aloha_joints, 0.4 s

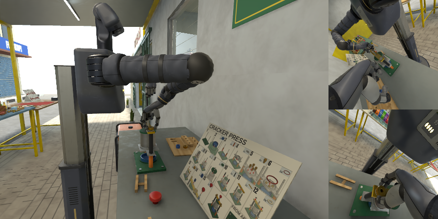R joints 92 29 -106 123 -59 68 98, 259 -52 232, 0 0 -100, -97 26 0, 27, tips 15 25 125, 24 66 126, 6 66 126, -10 40 66, -21 39 60. L joints 116 97 -107 124 128 -90 -76, 290 333 332, 0 0 -100, 30 95 0, 20, tips 16 -22 107, 17 -72 108, 6 -43 74, -10 -40 66, -21 -39 60. Torso joints 845. Base. Camera 162 -871 466, 20 97 -17, 98 -20 1
[2.019, 1.688, -1.876, 2.165, 2.241, -1.576, -1.335, 0.21, 0.016, -0.022, 0.107, 0.017, -0.072, 0.108, 0.006, -0.043, 0.074, -0.010, -0.040, 0.066, -0.021, -0.039, 0.060, 1.611, 0.499, -1.846, 2.146, -1.026, 1.178, 1.703, 0.28, 0.015, 0.025, 0.125, 0.024, 0.066, 0.126, 0.006, 0.066, 0.126, -0.010, 0.040, 0.066, -0.021, 0.039, 0.060, 0.845, 0.000, 0.000, 0.000]

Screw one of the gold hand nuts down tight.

[2.019, 1.688, -1.876, 2.166, 2.241, -1.575, -1.334, 0.21, 0.017, -0.022, 0.106, 0.016, -0.072, 0.108, 0.006, -0.043, 0.075, -0.010, -0.040, 0.066, -0.021, -0.039, 0.059, 1.610, 0.502, -1.848, 2.147, -1.029, 1.178, 1.701, 0.09, 0.018, 0.050, 0.117, 0.022, 0.053, 0.122, 0.005, 0.055, 0.121, -0.010, 0.040, 0.063, -0.021, 0.039, 0.057, 0.845, 0.000, 0.000, 0.000]
